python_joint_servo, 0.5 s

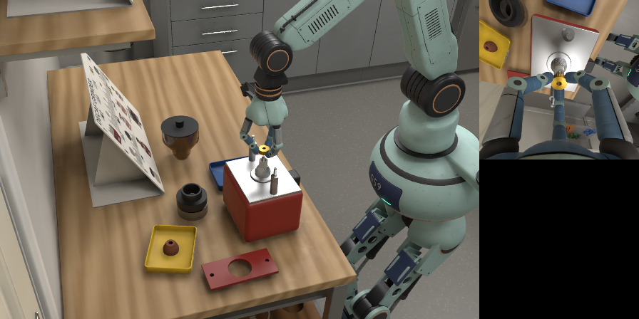R joints 2 10 108 0 53 -162, 425 -13 223, 0 0 -100, -95 33 0, 20, tips 0 -19 146, 16 9 146, -14 9 146. Torso joints 262. Base. Camera 895 928 1002, -31 -73 -61, -92 38 2
arm.servo_j([0.027, 0.171, 1.887, 0.000, 0.933, -2.835])
arm.gripper.move(0.020)
arm.move_thumb(0.000, -0.019, 0.146)
arm.move_index(0.016, 0.009, 0.146)
arm.move_middle(-0.014, 0.009, 0.146)
torso.move(0.262)
base.move(0.000, 0.000, 0.000)

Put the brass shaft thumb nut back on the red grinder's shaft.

arm.servo_j([0.026, 0.193, 1.908, 0.000, 0.888, -2.831])
arm.gripper.move(0.005)
arm.move_thumb(0.000, -0.008, 0.142)
arm.move_index(0.003, 0.002, 0.140)
arm.move_middle(-0.003, 0.002, 0.139)
